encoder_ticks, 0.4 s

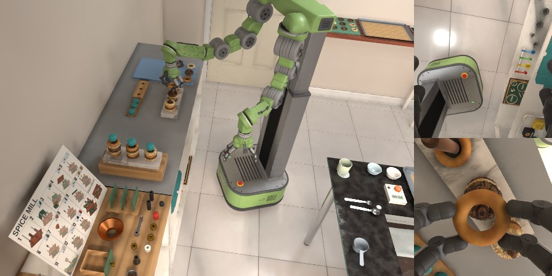R joints -14 24 43 42 117 148 3, 587 -77 124, -6 -5 -100, -64 77 0, 44, tips 18 -31 131, 18 28 131, -18 22 130, -18 -24 129. L joints 44 -23 66 67 125 142 -113, 350 457 63, 0 0 -100, 97 -23 0, 126, tips 18 74 147, 18 -74 147, -18 -74 147, -18 74 147. Torso joints 773. Base. Camera 878 1526 1311, -22 -68 -70, -97 25 7
1885,2323,2533,2525,3383,3735,2087,44,18,-31,131,18,28,131,-18,22,130,-18,-24,129,2549,1785,2795,2814,3465,3664,765,126,18,74,147,18,-74,147,-18,-74,147,-18,74,147,773,0,0,2048

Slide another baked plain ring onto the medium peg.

1861,2498,2376,2372,3349,3710,2121,29,18,-25,129,18,18,126,-18,22,130,-18,-24,130,2550,1784,2796,2815,3465,3665,764,126,18,74,147,18,-74,147,-18,-74,147,-18,74,147,772,0,0,2048
